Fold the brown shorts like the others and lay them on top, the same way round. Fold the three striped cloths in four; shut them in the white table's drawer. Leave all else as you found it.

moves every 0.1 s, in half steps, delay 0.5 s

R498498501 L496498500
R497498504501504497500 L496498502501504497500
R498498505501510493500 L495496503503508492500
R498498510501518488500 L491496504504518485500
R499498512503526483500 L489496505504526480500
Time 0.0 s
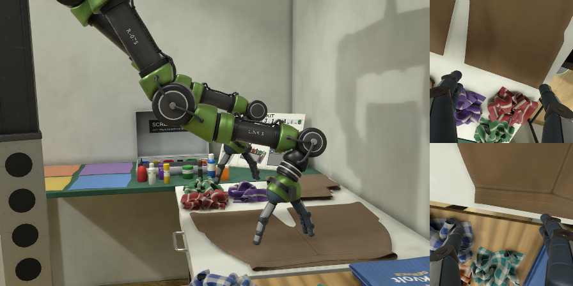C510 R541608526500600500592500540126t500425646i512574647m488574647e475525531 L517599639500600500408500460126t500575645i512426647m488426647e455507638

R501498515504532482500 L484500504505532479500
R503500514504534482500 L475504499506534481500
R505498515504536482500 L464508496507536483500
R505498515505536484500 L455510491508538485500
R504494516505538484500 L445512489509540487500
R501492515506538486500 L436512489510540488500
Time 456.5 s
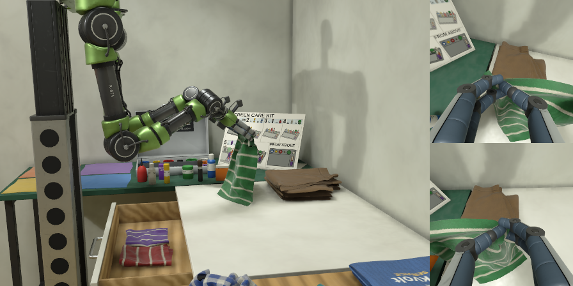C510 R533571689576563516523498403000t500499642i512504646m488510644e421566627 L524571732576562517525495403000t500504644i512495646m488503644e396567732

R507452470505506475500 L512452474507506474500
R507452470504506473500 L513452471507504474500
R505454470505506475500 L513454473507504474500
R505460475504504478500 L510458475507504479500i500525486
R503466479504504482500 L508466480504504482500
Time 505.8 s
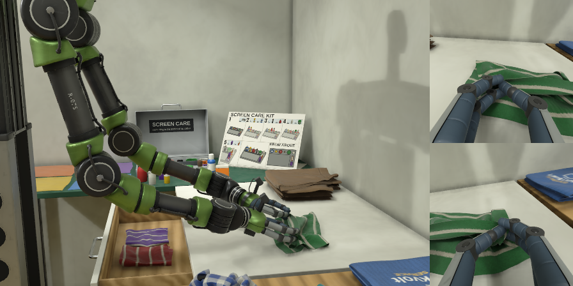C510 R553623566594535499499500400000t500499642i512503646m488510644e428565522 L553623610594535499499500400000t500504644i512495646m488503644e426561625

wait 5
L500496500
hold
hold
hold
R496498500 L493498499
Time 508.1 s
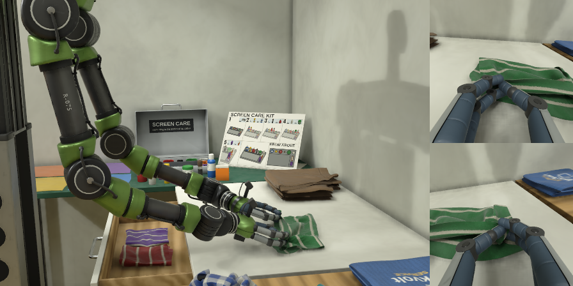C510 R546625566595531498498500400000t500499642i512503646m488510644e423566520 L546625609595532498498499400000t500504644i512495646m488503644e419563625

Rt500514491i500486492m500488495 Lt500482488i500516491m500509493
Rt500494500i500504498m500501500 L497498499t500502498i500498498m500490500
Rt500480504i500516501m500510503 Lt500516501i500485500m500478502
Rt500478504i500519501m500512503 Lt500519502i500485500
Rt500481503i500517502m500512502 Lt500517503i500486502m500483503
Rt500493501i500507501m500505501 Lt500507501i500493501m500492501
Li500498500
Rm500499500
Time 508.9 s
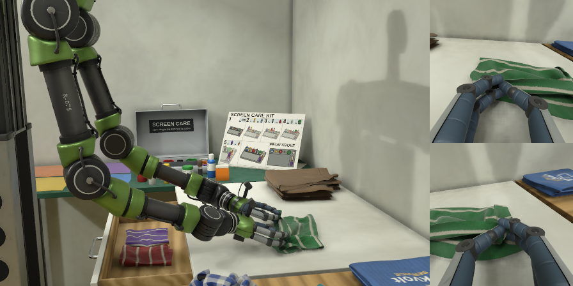C510 R546625566595531498498500400000t500498642i512504645m488510644e422566520 L546625609595531498498500400000t500505643i512493646m488501644e419564625

Rt500504499i500497499m500496499 Lt500499500
Rt500508498i500494498m500493498
Rt500506499i500495499m500495499
Rt500502500
hold
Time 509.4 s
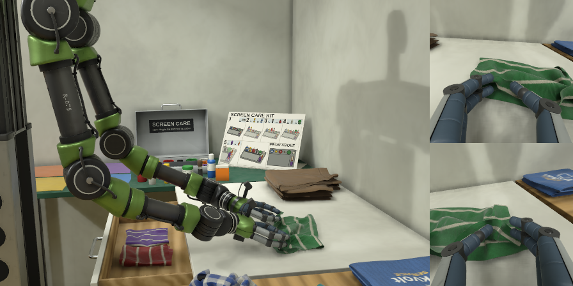C510 R546625566595531498498500400027t500477645i512522647m488522647e422566520 L546625609595531498498500400027t500523646i512479646m488479646e419564625

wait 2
Ri500501501
Rt500499501
Rm500501501
hold
Rm500500501
Ri500499500m500499500
hold
R493496499t500501500 L494496501
R481494498 L481494503
R468490498 L466490504
R453486496m500499500 L453484505
R453480496502500504500t500495500i500504500m500505500 L455478504500502504500
R467476496501498511500 L466476504500500513500
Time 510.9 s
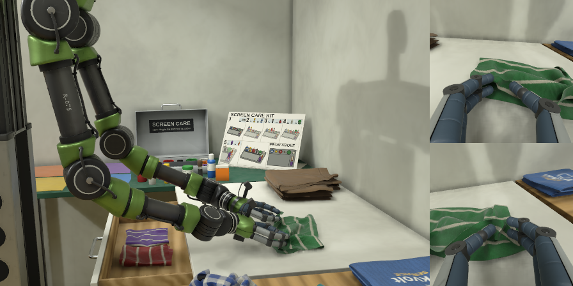C510 R546625566595531498498500400018t500482646i512517646m488516647e422566520 L546625609595531498498500400026t500522646i512479646m488479646e419564625

R482472496501498520500t500496500 L481474503501500520500
R492470493500498527500 L489472501500498527500
R495468489500500531500 L494468501500498531500
R496466487499500534500 L494464501501498533500
R497464486499500534500 L495462503501498533500
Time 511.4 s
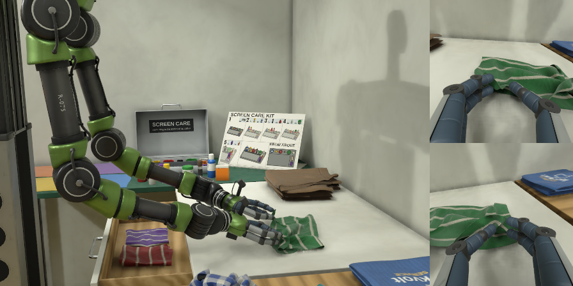C510 R541623565595531498498500400017t500483646i512517646m488516647e415567517 L541623610595531498498500400026t500522646i512479646m488479646e411566625

R497466486500500536500 L496464504502498535500
R500468487500500536500 L498468505500498536500
R504472489500498536500 L500472504500498536500
R504474491498498537500 L502474504500496536500
R504476491498498537500 L502474504500496536500
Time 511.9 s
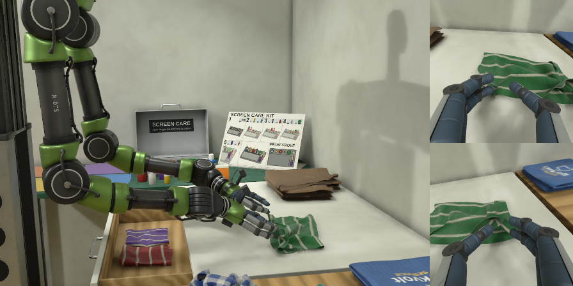C510 R537617564588548501500501400026t500478646i512521646m488521647e411567515 L537617610587549499499500400026t500522646i512479646m488479646e406566625

R507474492499498534500 L502474504500496536500
R509476491499498534500 L504476504499496534500
R511476495499498534500 L504476504499496534500
R511480495500498531500 L504482504500498531500
R509484496500498527500 L504486504500498527500
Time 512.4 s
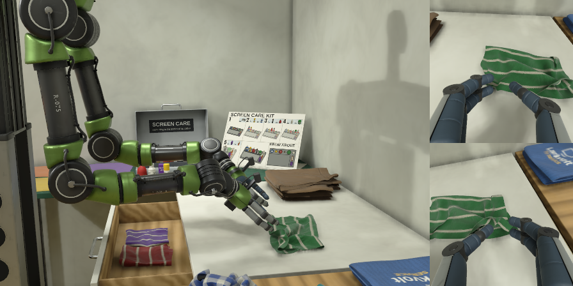C510 R537612562573568501501500400026t500478646i512521646m488521647e415567517 L537611611573569500500500400026t500522646i512479646m488479646e410566625

R505490497500498518500
L501492502500500509500
hold
hold
hold
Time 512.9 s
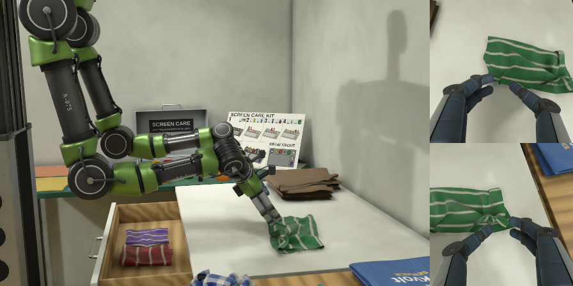C510 R539607560554584501503500400026t500478646i512521646m488521647e426566519 L538607612554584501503500400026t500522646i512479646m488479646e421563625

hold
R510500502503498501500t500505500i500495500m500495500 L507500501497500499500t500495500i500504500m500505500
R522498504505498502500 L516500501495502498500
R539500507509496504500t500505500m500495500 L528502502491504496500t500495500i500504500
R549502509512494505500t500505500i500495500m500495500 L535506503488506495500t500495500i500504500m500505500
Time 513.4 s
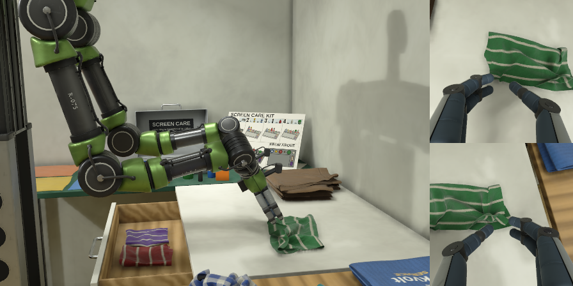C510 R540606560547588502503500400026t500478646i512521646m488521647e430565520 L538606613547588501503500400026t500522646i512479646m488479646e425562625

R555506511516492505500t500501500i500499500m500499500 L540510504486506494500t500496500i500504500m500505500
R557510512517490507500t500509497i500494498m500493498 L543512505486508494500i500504500
R556514510519490506500t500502500i500498500m500497500 L543516505483508493500t500498499i500501500m500501500
R555518511520488508500t500507497i500495498m500495498 L540520504483510493500t500492497i500505498m500505498
R549524509522488509500t500512494i500490496m500491496 L540528504480510492500t500498500i500501500m500501500
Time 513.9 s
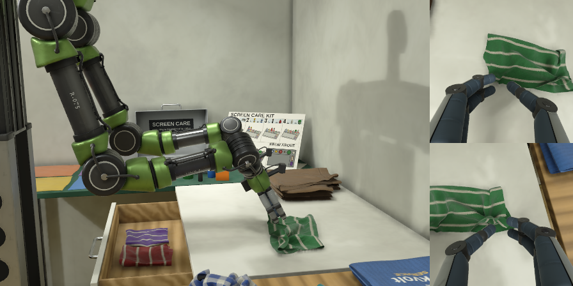C510 R543606561546589504505503400017t500482646i512516646m488517647e434564521 L540606613547588499502498400018t500517646i512482646m488483646e427561626

R545530509524488508500t500498501i500500501m500501501 L536534504478510491500t500496499i500504499m500504499
R534538505520490508500 L529542504480508492500t500504502i500500501m500498501
R525544505513492504500 L522546504486506494500
R513550504508496503500 L515550504
R506552504 L510550502
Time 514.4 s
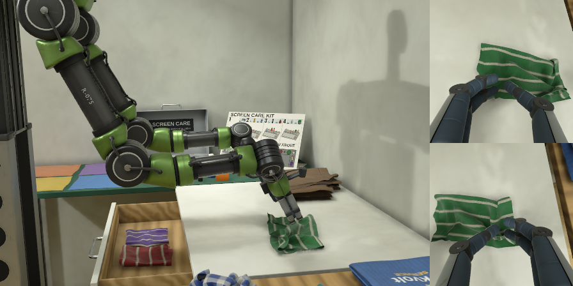C510 R553609563541590517510513401006t500488645i512512646m488511646e448558521 L549609613550585488497488401009t500513645i512486646m488488646e436557629

R501548502 L504544500
R500538500 L500534500
R498524501 L498520501
hold
hold
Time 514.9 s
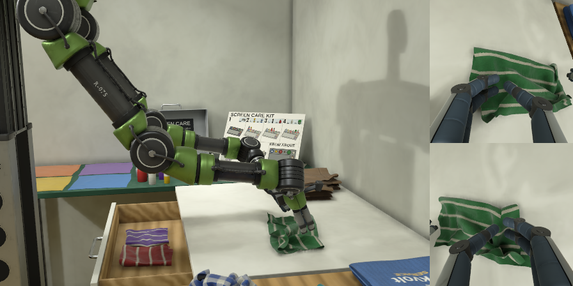C510 R562618566534588532517528405007t500487645i512511647m488512647e463550521 L556619614554580473489475404007t500513646i512488646m488489646e447550633

hold
hold
hold
hold
R497500499 L497498499
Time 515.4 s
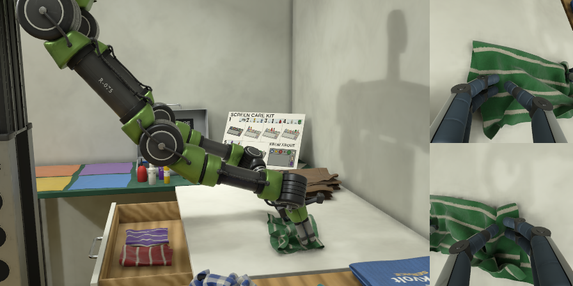C510 R563625566534588533517529406008t500487645i512511647m488512647e467547522 L557626614554580473489475404008t500513646i512488646m488488646e453546634

hold
R498500501
R498500501 L497498499
R498500501
R498500501
R500500500
R498500501 L497498499
